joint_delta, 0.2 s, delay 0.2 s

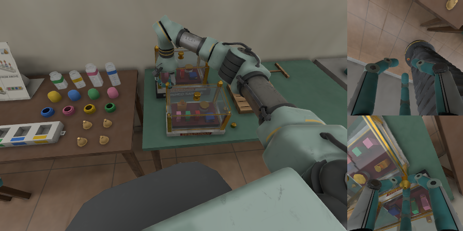R joints 80 23 -73 62 -145 120 163, 623 -191 171, -1 0 -100, 98 22 -1, 18, tips 0 -17 145, 16 5 145, -13 11 145. L joints 121 78 -107 138 -114 116 -27, 299 344 273, 0 0 -100, 67 -74 0, 34, tips 0 25 146, 21 -13 147, -22 -13 147. Torso joints 408. Base. Camera 94 -26 637, 58 -21 -79, -34 -94 0

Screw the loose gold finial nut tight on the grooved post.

R500501501502500500504507t500496500i504502500m497502500 Lt500500500i500500500m500500500 B500500500
